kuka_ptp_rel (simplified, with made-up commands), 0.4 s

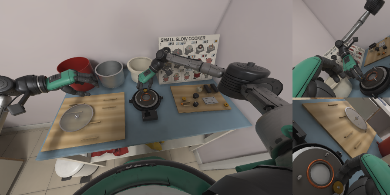R joints 76 30 -85 65 115 -69 -79, 523 -78 51, 0 1 -100, -24 97 1, 25, tips 14 27 124, 24 67 125, 6 67 125, -10 41 61, -21 39 55. L joints 8 42 5 115 105 -70 -54, 426 175 197, 20 -55 -81, -27 77 -58, 46, tips 15 -16 125, 24 -77 125, 6 -77 125, -10 -40 66, -21 -39 60. Torso joints 312. Base. Head -9 48. Camera 103 -12 511, 61 -10 -79, -16 -99 1

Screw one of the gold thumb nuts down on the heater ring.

R: PTP_REL {A1 -0.28, A2 -0.20, A3 -0.01, A4 -0.54, A5 -0.16, A6 -0.03, A7 -0.37}
R: GRIP(4.5)
R: SET_thumb({thumb_x 0.1, thumb_y 8.8, thumb_z -2.9})
R: SET_index({index_x -0.9, index_y -4.2, index_z -1.7})
R: SET_middle({middle_x 0.0, middle_y -2.2, middle_z -1.6})
R: SET_ring({ring_x 0.0, ring_y 0.5, ring_z -1.1})
R: SET_little({little_x -0.1, little_y 0.5, little_z -1.1})
L: PTP_REL {A1 0.10, A2 -0.01, A3 -0.10, A4 -0.05, A5 -0.05, A6 0.01, A7 0.03}
